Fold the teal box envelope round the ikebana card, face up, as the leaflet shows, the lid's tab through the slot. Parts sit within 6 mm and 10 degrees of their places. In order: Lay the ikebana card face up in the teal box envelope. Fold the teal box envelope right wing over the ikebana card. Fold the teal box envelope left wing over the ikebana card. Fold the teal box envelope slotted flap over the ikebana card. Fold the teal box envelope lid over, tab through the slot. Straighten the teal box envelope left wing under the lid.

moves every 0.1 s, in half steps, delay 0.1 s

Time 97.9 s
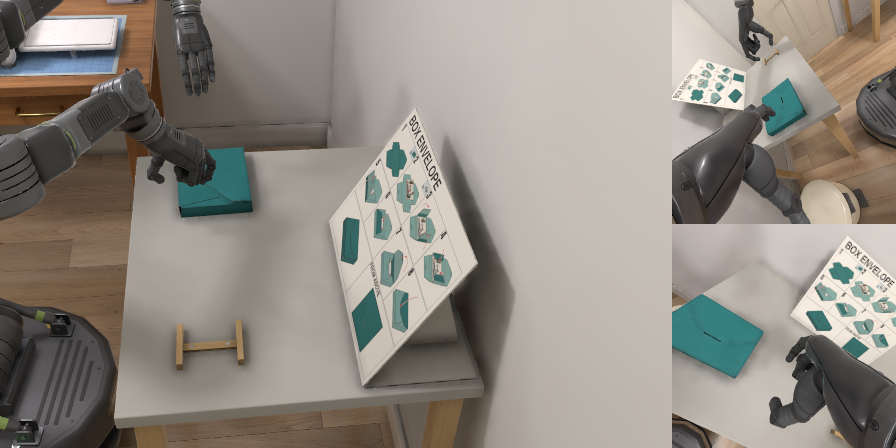C540 R437727545488599509598510516040t515509615i515584617m506543574r490540566l478539560e394665462 L426731644502600498475502597096t515536606i521370607m504370608r488370604l469376584e351694695

hold
L498498496
hold
hold
hold
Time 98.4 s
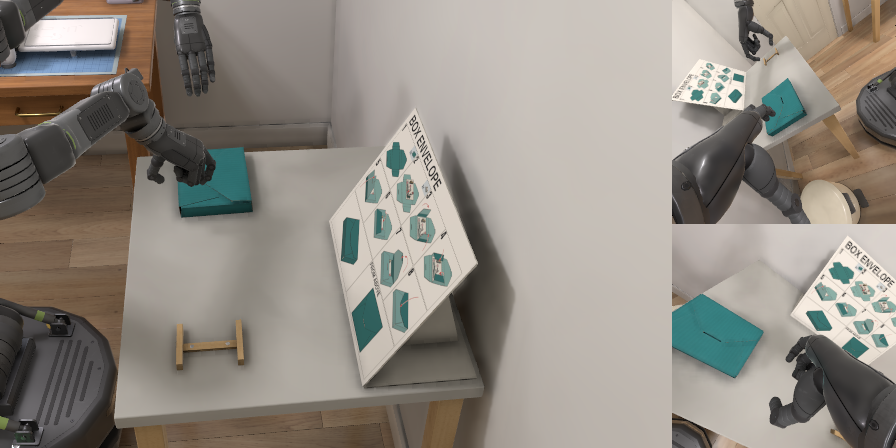C540 R437727545488599509598510516040t515509615i515584617m506543574r490540566l478539560e394665462 L426731643502600498475502597096t515536606i521370607m504370608r488370604l469376584e351694695

hold
hold
hold
hold
hold
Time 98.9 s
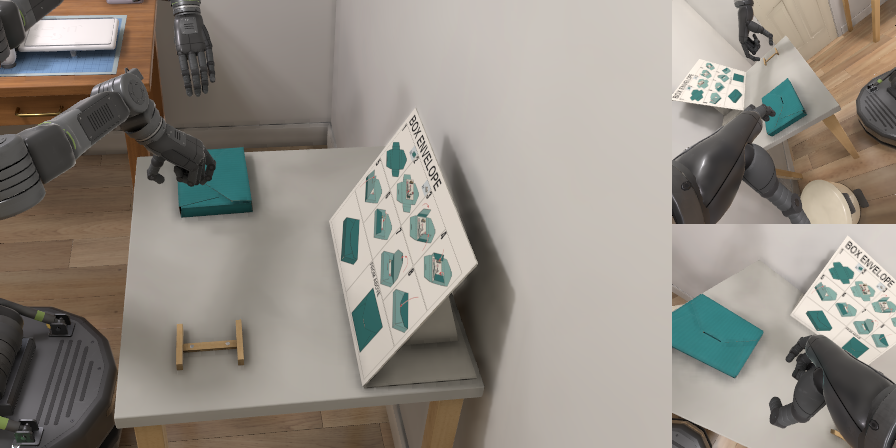C540 R437727545488599509598510516040t515509615i515584617m506543574r490540566l478539560e394665462 L426731643502600498475502597096t515536606i521370607m504370608r488370604l469376584e351694695

done
